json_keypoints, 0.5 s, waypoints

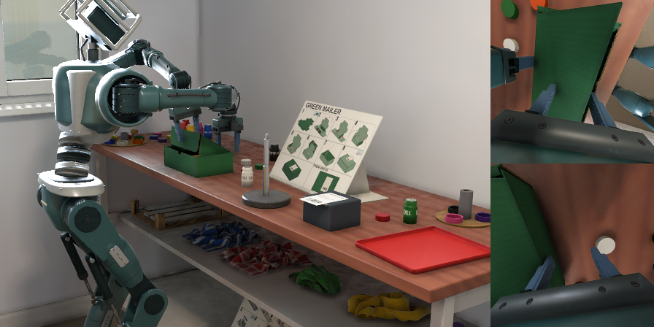R 540 -14 63, 0 0 -100, 100 2 0, 69. L 387 11 127, 17 0 -99, -99 -2 -17, 61. Base. Camera -777 -2150 577, 53 82 -22, 84 -55 1
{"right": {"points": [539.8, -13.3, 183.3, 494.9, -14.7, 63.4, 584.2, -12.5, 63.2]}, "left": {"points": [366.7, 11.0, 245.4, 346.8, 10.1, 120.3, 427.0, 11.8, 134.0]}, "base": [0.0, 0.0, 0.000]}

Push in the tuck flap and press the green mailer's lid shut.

{"right": {"points": [539.2, -13.0, 182.7, 493.2, -14.3, 63.1, 583.3, -12.1, 62.3]}, "left": {"points": [357.8, 10.7, 226.8, 320.6, 9.5, 100.8, 426.6, 11.9, 114.8]}, "base": [0.1, 0.2, 0.000]}
